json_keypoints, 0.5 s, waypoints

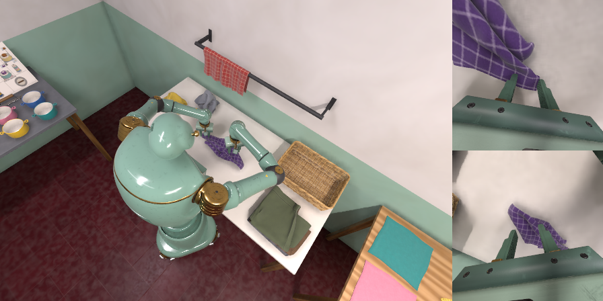R 418 -79 193, 1 0 -100, -76 65 0, 43. L 477 204 14, -1 0 -100, -55 84 1, 42. Base. Camera -155 -414 1288, 43 29 -86, 64 -77 6
{"right": {"points": [417.3, -79.7, 313.5, 442.2, -99.8, 193.6, 393.9, -58.7, 193.4]}, "left": {"points": [477.2, 204.0, 133.9, 459.8, 230.1, 14.1, 493.4, 178.6, 13.8]}, "base": [0.0, 0.0, 0.000]}

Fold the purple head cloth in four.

{"right": {"points": [418.2, -79.5, 313.2, 443.0, -99.7, 193.3, 394.7, -58.5, 193.2]}, "left": {"points": [479.7, 200.7, 129.4, 465.4, 222.0, 9.7, 491.8, 181.5, 9.1]}, "base": [0.0, 0.2, 0.000]}
